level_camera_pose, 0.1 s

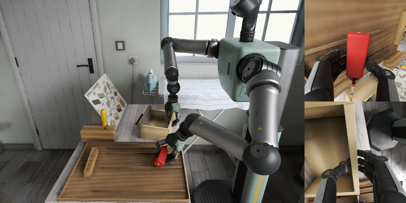R 109 662 1108, -2 100 0, 97 2 -24, 8, tips 0 -15 145, 23 11 146, 0 11 146, -23 11 146. L 37 673 816, -55 82 13, -80 -57 20, 35, tips 0 28 145, 23 -25 146, 0 -25 146, -23 -25 147. Base. Camera 725, -1 42 91, 100 2 0
R527665527498600500597502476008t500500500i500500500m500500500r500500500 L509668454445582513420443520035t500500500i500500500m500500500r500500500 B500500500

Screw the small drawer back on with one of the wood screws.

R527665527498600500597502476000t500532482i500482491m500478488r500483492 L510668455445582513420443520021t500464484i500518495m500520494r500521493
